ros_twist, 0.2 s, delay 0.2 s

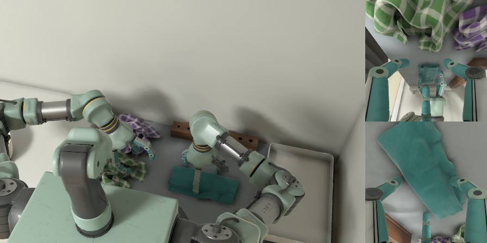R 475 -115 26, -1 0 -100, -49 87 1, 109, tips 0 -62 147, 54 31 147, -54 31 147. L 439 79 97, 0 -47 -88, 86 44 -24, 79, tips 0 48 147, 41 -24 147, -42 -24 147. Camera -302 -239 1205, 63 15 -76, 24 -97 0

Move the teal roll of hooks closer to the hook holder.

right_twist: {linear: {x: -0.003, y: 0.001, z: -0.001}, angular: {x: 0.00, y: 0.00, z: 0.00}}
right_gripper: {position: 0.109}
right_thumb: {thumb_x: 0.000, thumb_y: 0.000, thumb_z: 0.000}
right_index: {index_x: 0.000, index_y: 0.000, index_z: 0.000}
right_middle: {middle_x: 0.000, middle_y: 0.000, middle_z: 0.000}
left_twist: {linear: {x: 0.000, y: 0.000, z: 0.000}, angular: {x: 0.00, y: 0.00, z: 0.00}}
left_gripper: {position: 0.080}
left_thumb: {thumb_x: 0.000, thumb_y: 0.000, thumb_z: 0.000}
left_index: {index_x: 0.000, index_y: 0.000, index_z: 0.000}
left_middle: {middle_x: 0.000, middle_y: 0.000, middle_z: 0.000}
